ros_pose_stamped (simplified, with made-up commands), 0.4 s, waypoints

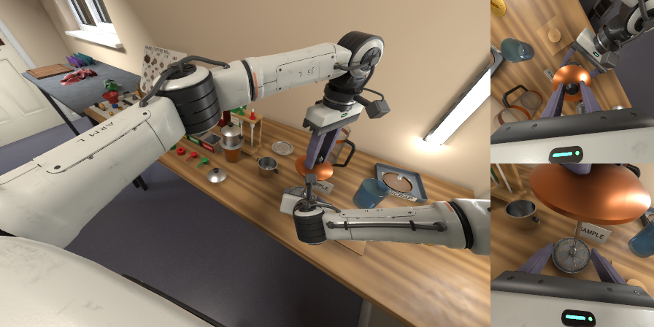R 553 -17 23, 76 4 -64, 6 -100 0, 95. L 553 -17 190, 0 0 -100, -78 63 0, 39. Base. Camera 145 31 531, 66 27 -70, 37 -93 0
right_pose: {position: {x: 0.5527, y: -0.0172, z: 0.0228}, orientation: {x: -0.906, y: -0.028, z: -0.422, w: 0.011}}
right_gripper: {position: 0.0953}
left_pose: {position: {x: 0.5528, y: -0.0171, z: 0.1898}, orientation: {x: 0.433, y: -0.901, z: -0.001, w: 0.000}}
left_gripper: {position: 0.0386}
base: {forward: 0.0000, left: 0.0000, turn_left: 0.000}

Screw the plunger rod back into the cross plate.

right_pose: {position: {x: 0.5522, y: -0.0175, z: 0.0202}, orientation: {x: -0.908, y: -0.027, z: -0.419, w: 0.013}}
right_gripper: {position: 0.0839}
left_pose: {position: {x: 0.5526, y: -0.0174, z: 0.1904}, orientation: {x: 0.782, y: -0.624, z: -0.001, w: 0.000}}
